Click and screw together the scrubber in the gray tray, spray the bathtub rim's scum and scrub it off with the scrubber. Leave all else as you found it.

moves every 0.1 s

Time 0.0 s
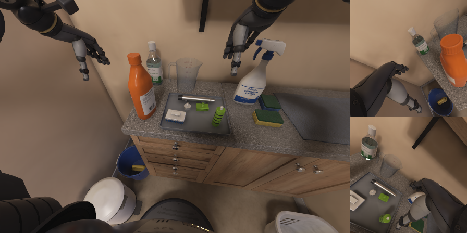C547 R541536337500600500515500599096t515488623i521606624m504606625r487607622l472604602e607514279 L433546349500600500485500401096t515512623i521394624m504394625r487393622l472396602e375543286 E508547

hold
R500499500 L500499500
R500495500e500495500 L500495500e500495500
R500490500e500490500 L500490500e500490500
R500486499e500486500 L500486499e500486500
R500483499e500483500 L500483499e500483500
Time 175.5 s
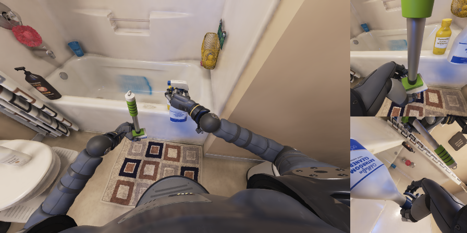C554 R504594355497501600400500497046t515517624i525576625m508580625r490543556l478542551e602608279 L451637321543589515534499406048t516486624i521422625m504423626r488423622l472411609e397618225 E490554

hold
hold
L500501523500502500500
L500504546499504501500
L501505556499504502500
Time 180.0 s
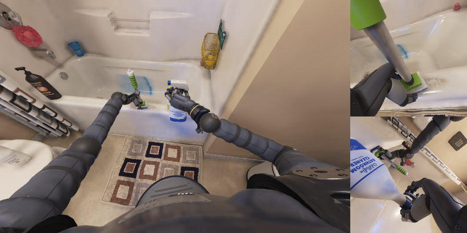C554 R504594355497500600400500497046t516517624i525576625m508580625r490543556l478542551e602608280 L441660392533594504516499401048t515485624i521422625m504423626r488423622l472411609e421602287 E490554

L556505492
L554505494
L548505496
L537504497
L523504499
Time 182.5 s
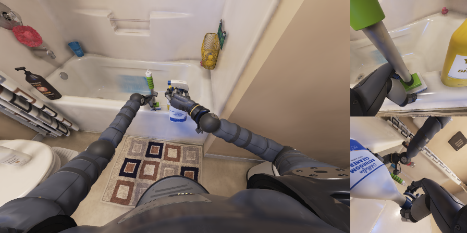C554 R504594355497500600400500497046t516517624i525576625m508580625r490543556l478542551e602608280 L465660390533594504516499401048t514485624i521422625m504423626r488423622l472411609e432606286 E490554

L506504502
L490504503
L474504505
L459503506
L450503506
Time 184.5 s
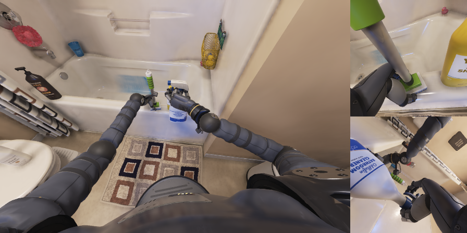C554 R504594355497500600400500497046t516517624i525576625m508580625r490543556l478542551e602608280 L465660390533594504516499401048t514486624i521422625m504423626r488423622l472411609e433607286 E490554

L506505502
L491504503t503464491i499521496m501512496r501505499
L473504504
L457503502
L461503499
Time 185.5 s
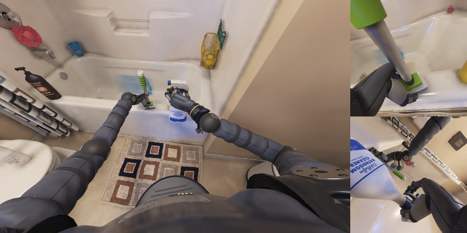C554 R504594355497500600400500497046t516517624i525576625m508580625r490543556l478542551e602608280 L452660392533594504516499401048t517486624i521422625m504423626r488424622l472411609e428605287 E490554

L500463495500499501500t499464490r500503499
L501457484501497500500
L500466469500494499500e478516475
L498479459500491499500e477520467
L498488453501490499500
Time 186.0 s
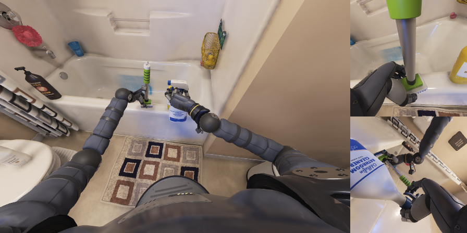C554 R504594355497500600400500497046t516517624i525576625m508580625r490543556l478542551e602608279 L451644380532594507525499403048t514486624i520422625m504423625r488423621l472411609e419611276 E490554

L499493450501490499500
L499493450500490499500
L498493451500490499500
L498493450500490498500
L498493450501490498500
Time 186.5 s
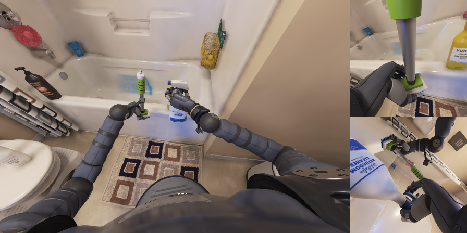C554 R504594355497500600400500497046t516517624i525576625m508580625r490543556l478542551e602608279 L450640354532594515543500410048t514486624i520422625m504423625r488423621l472411609e414622254 E490554

L498494450501490499500
L498494451500490499500e496508461
L498494454500491499500t503463490r500503500e496505465
L499496471500494499500
L500498489
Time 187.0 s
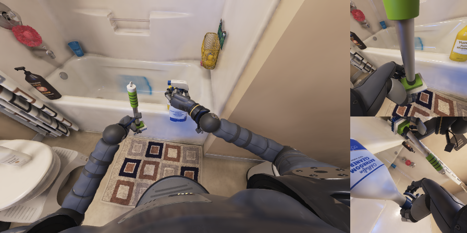C554 R504593355497500600400500497046t516517624i525576625m508580625r490543556l478542551e602608280 L449637332530593521557500418048t514486624i520422625m504423625r488423622l472411609e412626236 E490554

hold
hold
hold
R500496499 L500498500
R500493500e501494500 L500495500e500494500
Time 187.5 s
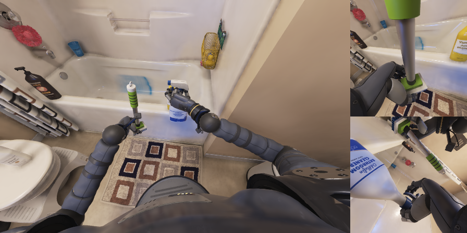C554 R504593355497500600400500497046t516517624i525576625m508580625r490543556l478542551e602608280 L449637331530593521557500418048t514486624i520422625m504423625r488423622l472411609e412626236 E490554

R500490500e501490500 L500490499e500490500
R500486499e501487500 L500487499e500487499
R500484499e501484500 L500484499e500485500
R500480499e501480500 L500481500e500481500
R500477499t500526493e501478501 L500478499e500479501
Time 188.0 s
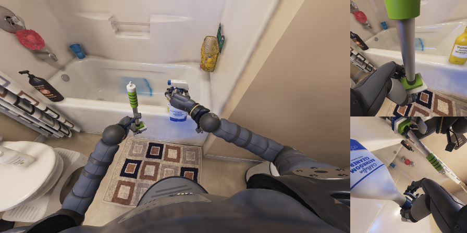C554 R504594355497500600400500497046t516517624i525576625m508580625r490543556l478542551e602608279 L449637331530593521557500418048t514486624i520422625m504423625r488423622l472411609e412626236 E490554

R500474499e501477503 L500475499e500479502
R500472499e501476504 L500473499t504464490e500479503
R500474499e501477503 L500475500e500479502
R500477499e501478501 L500478499e500479501
R500479500e501479500 L500480499e500479500
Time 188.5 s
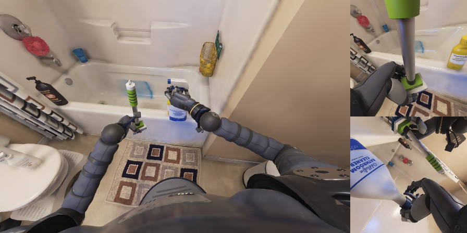C554 R504592355497500600400500497046t516517624i525576625m508580625r490543556l478542551e602608281 L449636331530593521557500418048t515486624i520422625m504423625r488423622l472411609e412626237 E490554

R500477500e501478501 L500478499e500479500
R500478499e501478500 L500479499e500479500
R500478499e501478500 L500479499e500479500
R500478499e501478500 L500478499e500479500
R500476499e501478501 L500476500e500479501
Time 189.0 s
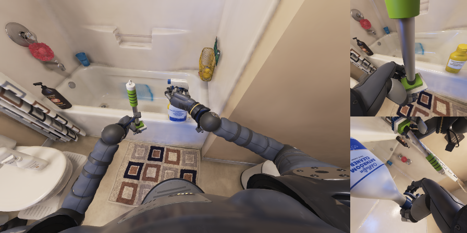C554 R504592355497500600400500497046t516517624i525576625m508580625r490543556l478542551e602608280 L449636331530593521557500418048t516486624i520422625m504423625r488423622l472411609e412626236 E490554

R500477499e501478501 L500478500e500479501
R500478499e501479500 L500480499e500479500
R500477499e501478501 L500478499e500479500
R500477499e501478501 L500478499e500479500
R500478499e501479500 L500479499e500479500
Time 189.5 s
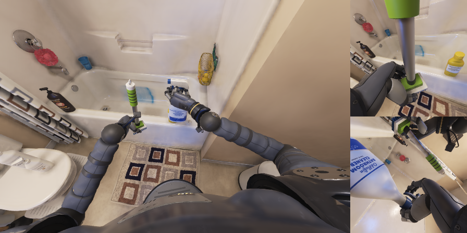C554 R504592355497500600400500497046t516517624i525576625m508580625r490543556l478542551e602607281 L449636331530593521557500418048t516486624i520422625m504423625r488423622l472411609e412626237 E490554

R500479499e501479500 L500480499e500479500
R500477499e501478501 L500478499e500479501
R500477499e501478501 L500478499e500479501
R500477499e501479500 L500478499e500479500
R500477499e501478501 L500478499e500479500
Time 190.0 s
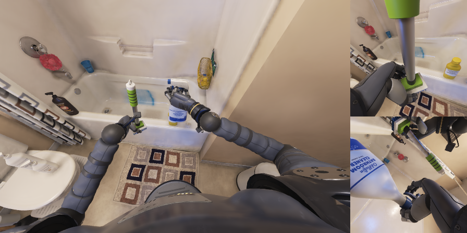C554 R504592355497500600400500497046t516517624i525576625m508580625r490543556l478542551e602608280 L449636331530593521557500418048t516486624i520422625m504423625r488423622l472411609e412626236 E490554

R500478499e501478501 L500478499e500479500
R500477499e501478501 L500478500e500479501
R500478499e500479500 L500479500e500479500
R500477499e500479500 L500479499e500479500
R500477499e501478501 L500478499e500479500
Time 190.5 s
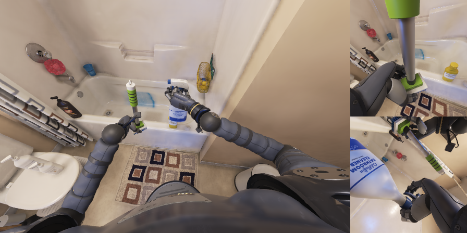C554 R504592355497500600400500497046t516517624i525576625m508580625r490543556l478542551e602608280 L449636331530593521557500418048t516486624i520422625m504423625r488423622l472411609e412626236 E490554

R500477499e501478501 L500478499e500479500
R500478499e501478500 L500478499e500479500
R500478499e501478500 L500478499e500479500
R500477499e501478501 L500478499e500479500
R500477499e501478501 L500478499e500479500
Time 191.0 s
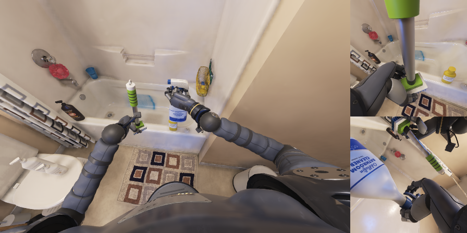C554 R504592355497500600400500497046t516517624i525576625m508580625r490543556l478542551e602608280 L449636331530593521557500418048t516486624i520422625m504423625r488423622l472411609e412626236 E490554

R500476499e501478501 L500477499e500479500
R500477499e501478501 L500478499e500479500
R500477499e501478501 L500478499t501464490m500511497e500479500
R500478499e501479500 L499480499e500479499
R500481499e500480498 L499482499e500479498
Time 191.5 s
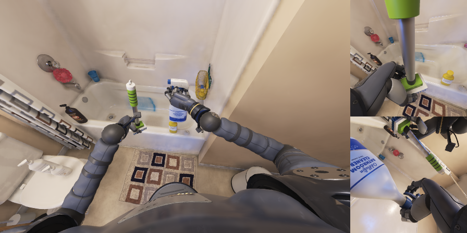C554 R504592355497500600400500497046t516517624i525576625m508580625r490543556l478542551e602608280 L449636331530593521557500418048t515486624i520422625m503423625r488423622l472411609e412626236 E490554

R500485499e500482497 L500485499e500481497
R500488499e501487498 L500488499e500486499
R500491499e501493500 L500492499e500493500
R500494499e501497501
Re501499501
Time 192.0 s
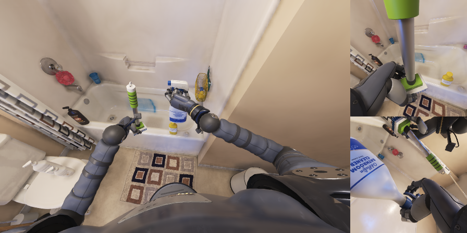C554 R504594355497500600400500497046t516517624i525576625m508580625r490543556l478542551e602609279 L449638331530593521557500418048t515486624i520422625m503423625r488423622l472411609e412626235 E490554

hold
hold
hold
B493500493
R500498499 B479500479
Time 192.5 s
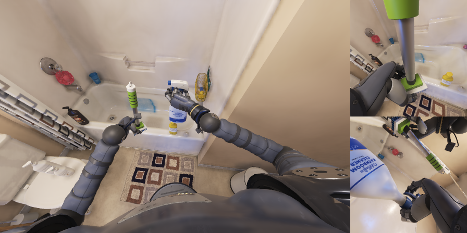C554 R504594355497501600400500497046t516517624i525576625m507580625r490543556l478542551e602609278 L449638331530593521557500418048t515486624i520422625m503423625r488423622l472411609e412626234 E490554

L501497497 B463501464
R504495492 L503495493 B453502454
L504495493 B451502453
B458502461
R497499501 L497500501500500500500 B472501474
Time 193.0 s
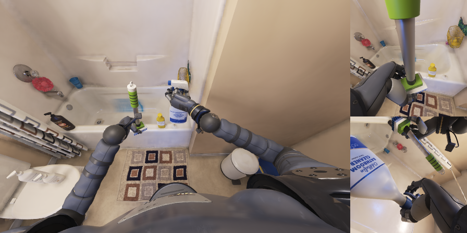C554 R504593356497500600400500497046t516517624i525576625m508580625r490543556l478542551e601609281 L449637332530593521557501418048t515486624i520422625m503423625r488423622l472411609e411626238 E490554

B489500490
R496501507 L496503505 B499500497
R498500505 B502500492
B501500483
B500500475
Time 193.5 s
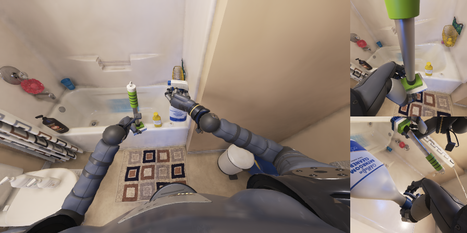C554 R505594355497501600400500497046t516517624i525576625m508580625r490543556l478542551e602609278 L449638331530593521557500418048t515486624i520422625m503423625r488423622l472411609e413626234 E490554

B499500468
R501498498 L501498499 B500500462
B500500456
Lt503464490i501521495r499503499 B500500451
B500500445
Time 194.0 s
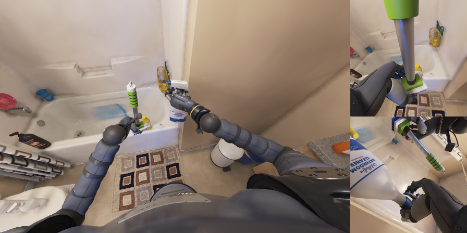C554 R505594355497501600400500497046t516517624i525576625m508580625r490543556l478542551e602609278 L449638331530593521557500418048t515486624i520422625m503423625r488423622l472411609e413626235 E490554

B500500440
R501497498 B500500435
B500500431
B500500428
L501499500 B500500424
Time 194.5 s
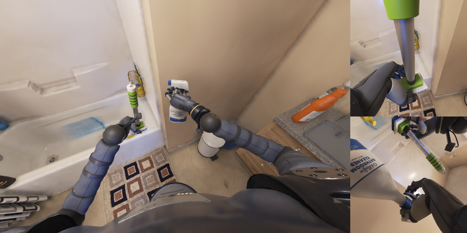C554 R505594355497500600400500497046t516517624i525576625m508580625r490543556l478542551e602608279 L449638331530593521557500418048t515486624i521422625m503423625r487423621l472411609e412626235 E490554

R501498498 B500500421
B500500419
R501498498 B500500417
B500500415
B500500414
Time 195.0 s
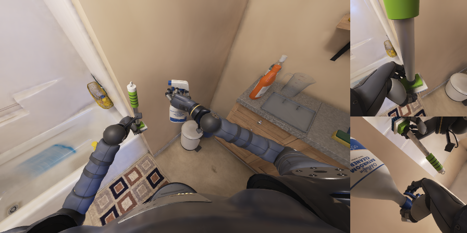C554 R505594355497500600400500497046t516517624i525576625m508580625r490543556l478542551e602608279 L449638331530593521557500418048t515486624i521422625m503423625r487423621l472411609e413626236 E490554

B500500415
B500500415
B500500416
B500500418
B500500420
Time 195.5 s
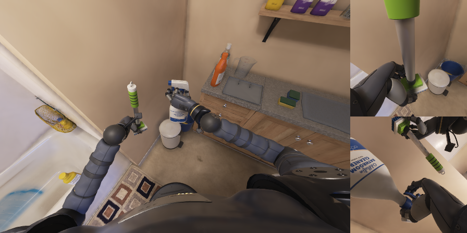C554 R505594355497500600400500497046t516517624i525576625m508580625r490543556l478542551e602608279 L449638331530593521557500418048t515486624i521422625m503423625r487423621l472411609e412626236 E490554

B500500422
B500500425
B500500430
B500500434
R499498499 L499499498 B500500439
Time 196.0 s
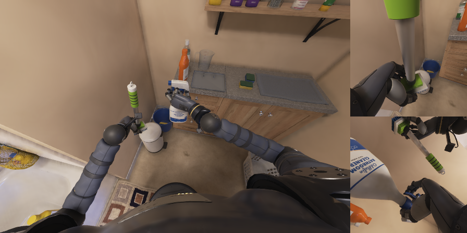C554 R505594355497500600400500497046t516517624i525576625m508580625r490543556l478542551e602608279 L449638331530593521557500418048t515486624i521422625m503423625r487423621l472411609e412626236 E490554

B500500443
B500500449
Rt498526494i498487497 B500500454
B500500461
B500500467
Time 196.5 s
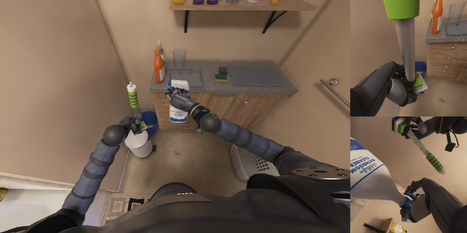C554 R505594355497500600400500497046t515517624i525575625m508580625r490543556l478542551e602608279 L449638331530593521557500418048t515486624i521422625m503423625r487423621l472411609e412626236 E490554

R499498498 B500500473
L499499499 B500500480
R499498499 B500500487
R498498499 L498499498 B500500494
Rt501527494m499488498 B503500496
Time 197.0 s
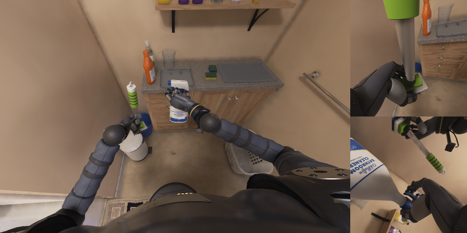C554 R504594355497500600400500497046t515517624i525575625m508580625r490543556l478542551e602609279 L449638331530593521557500418048t515486624i521422625m503423625r487423621l472411609e412626235 E490554

B510500494
B520500489
B530500483
B539499477
R501500503 L501500503t504463490i499521496m501510498r501503500 B547499471
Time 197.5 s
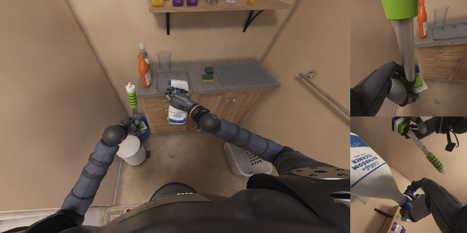C554 R504594355497500600400500497046t517517624i525576625m507580625r490543556l478542551e602609280 L449638331530593521557500418048t515486624i521422625m503423625r487423621l472411609e412626236 E490554

B553499468
B559498466
B563498462
B567498461
Rt498526494m499487497 B569497460
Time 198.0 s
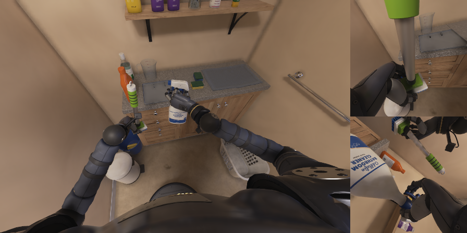C554 R505594355497500600400500497046t517517624i525576625m507580625r490543556l478542551e602609279 L449637331530593521557500418048t516485624i521422625m504423626r488423622l472411609e412626236 E490554

R501498500 B570497458
B568497460
B566498463
B562498465
B557498467
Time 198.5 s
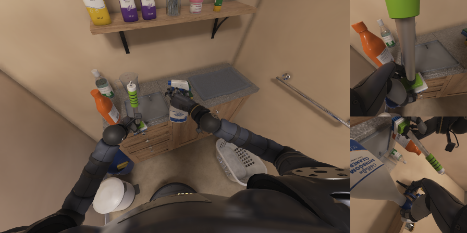C554 R505594355497500600400500497046t516517625i525575625m507580625r490543556l478542551e602609279 L449638331530593521557500418048t516485624i521422625m504423626r488423622l472411609e412626235 E490554

B551498469
B544499475
B536499480
B527499484
R499497496 L499498496 B518499489
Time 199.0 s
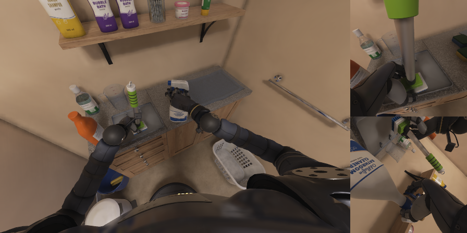C554 R505594355497501600400500497046t515517625i525575625m507580625r490543556l478542551e602608278 L449638331530593520557500418048t516485624i521422625m504423626r488423622l472411609e412626235 E490554

B508500497
hold
hold
hold
hold
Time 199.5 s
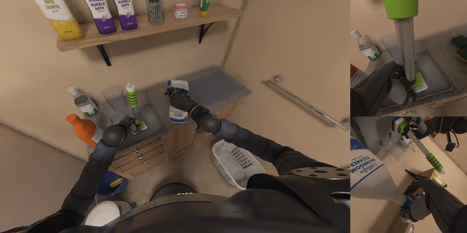C554 R504594355497500600400500497046t515517625i525575625m507580625r490543556l478542551e602609280 L449637331530593521557500418048t516485624i521422625m504423626r488423622l472411609e412626236 E490554

hold
R491498516501495500500 L492503516501505498500 B500500500
R482496531502491500500 L484508530502509496500
R477496539502489500500 L482518533502509496500
R476497541502488500500 L485525527502507497500
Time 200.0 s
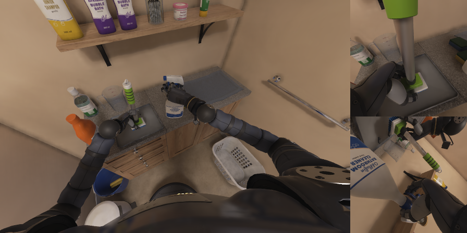C554 R498593366487498599401500487046t516517625i525575625m507580625r490543556l478542551e599605288 L444642341536591519549499413048t516485624i521422625m504423626r488423622l472411609e408624239 E490554

R478497539502488500500 L492524515501504498500
R480496537502489500500 L498519504
R480495537502489500500 L501511498
R479495538502488500500
R478496539501488500500
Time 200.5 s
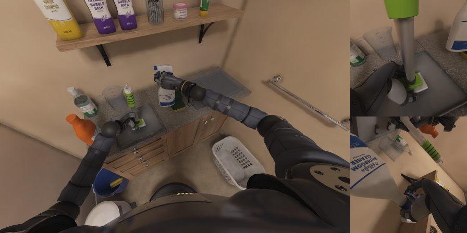C554 R485592388466494594406501466046t516517625i525575625m507580625r490543556l478542551e590593306 L442650345538591518545499411048t516485624i521422625m504423626r488423622l472411609e408624239 E490554

R478499538501489500500
R482508532502491500500
R487518522501493500500
R493523510500496500500
R498519502
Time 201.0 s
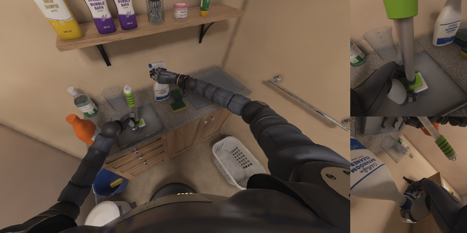C554 R477599402452492588412501452046t516517625i525575625m507580625r490543556l478542551e576588315 L442651345538591518545499411048t516485624i521422625m504423626r488423622l472411609e408624239 E490554

R501512498
hold
hold
hold
hold
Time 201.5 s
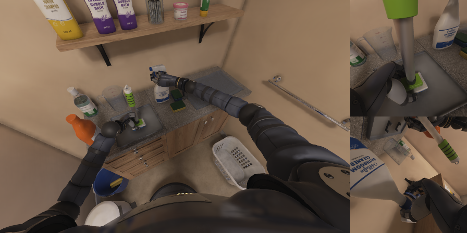C554 R477603402452492588412501452046t516517625i525575625m507580625r490543556l478542551e574590315 L442651345538591518545499411048t516485624i521422625m504423626r488423622l472411609e408624239 E490554

hold
R500497498
R500496498501500500500 Lt502464490i499522495r500504499
hold
hold
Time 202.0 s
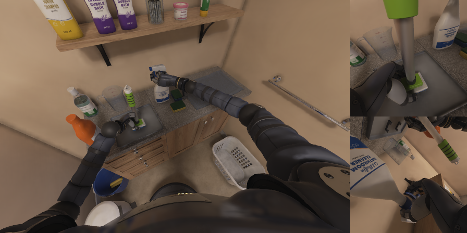C554 R477602402452492588412501452046t516517625i525575625m507580625r490543556l478542551e574590315 L442651345538591518545499411048t516486624i521422625m504423626r488423622l472411609e408624239 E490554

hold
R500499498 L500500498
R500501498 L501502498
R500502498 L501503498
R500502499 L501503498
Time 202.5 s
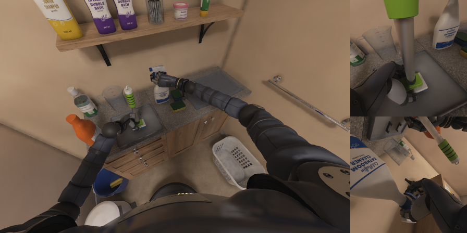C554 R477604402452492588412501452046t516517625i525575625m507580625r490543556l478542551e574590314 L443652344538591518545499411048t516486624i521422625m504423626r488423621l472411609e408624238 E490554

R500503499 L500502498
R500503499
R500504499
R501505499
R501498500
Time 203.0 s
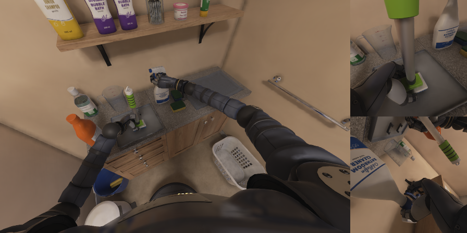C554 R476605402452491587412501452045t514517624i524575625m507580625r490543556l478542551e573592315 L443652345538591518545499411048t516486624i521422625m504423626r488423621l472411609e408624239 E490554

hold
Rt502526494
hold
hold
hold
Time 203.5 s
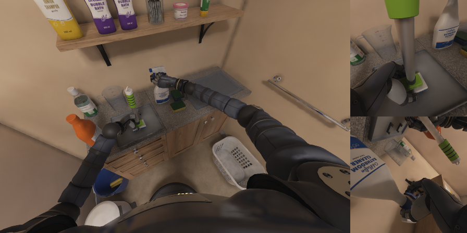C554 R476605402452492588412501452046t515517624i525575625m507580625r490543556l478542551e573591315 L443652344538591518545499411048t516486624i521422625m504423626r488423621l472411609e408624238 E490554

R501503499t500520496i498491499m500490498 L500502500t501472494i500516497m500508498r500502500
R501506499t500507499i499497499m500497499 L500503500t500490499i500506499m500503499r500501500
R501509500t500499500i500501500m500501500 L500503500t500501500i500499500m500499500r500499500l500499500
R501511501t501498500i501502500m500502500 Lt500502500i500498500m500498500r500498500l500498499
Rt502499500i500501500m500502500 Lt500503500i500497500m500497500r500496500l500496499
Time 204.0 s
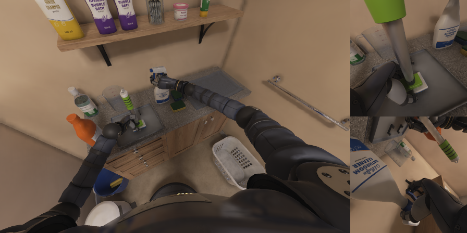C554 R476607402452491587412501452055t513512625i525581625m506584625r490543556l478542551e572593315 L442653345538591519545499411053t515488625i521420625m504421626r488422621l472411609e409624239 E490554

Rt502499500i500501500m500502500 Lt500503500i500496500m500496500r500495500l500495498
Rt502490500i499510500m500509500r500499502l501498502 Lt500509499i500490500m500490499r500486500l499489496
Rt501483500i499517500m500517500r500498506l500499503 Lt500507499i500494500m500492499r500485500l499492497
R500500500t500487500m500517499r500499504l501498505 L500500500t500504500r499486500l500495498
R500500500500500501500i499509499m500512498l500499503 Ll500501500
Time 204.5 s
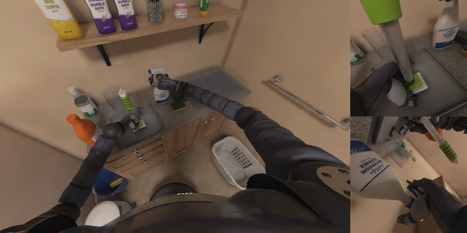C554 R476608402452492588412502452086t515498625i524596625m507602625r490541561l478540554e572593314 L442653345538591519545499411070t515496624i521412625m504412625r488408621l472403606e409624238 E490554

Ri500502500m500500499r500500502l501498503 Lt500499500l500504502
Ri500499500m500493501l501499503 Lt500499500l500505502
Rm500491501r500500502 Lr500500499l500504502
Rr500500502l500500502 Lr500501500
Rr500500502 Lr500502500
